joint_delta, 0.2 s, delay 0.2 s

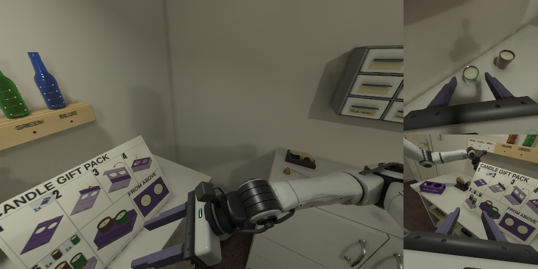R joints 66 56 -80 139 -122 35 19, 367 15 998, 30 81 -50, 94 -34 0, 65. L joints 36 49 -20 81 -139 60 17, 663 482 907, 71 11 -70, 16 -99 0, 85. Torso joints 363. Base. Camera 155 -33 1360, 82 -32 -47, -36 -93 0

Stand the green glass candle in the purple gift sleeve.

R500500500500500500500500 L519476487449493475479500
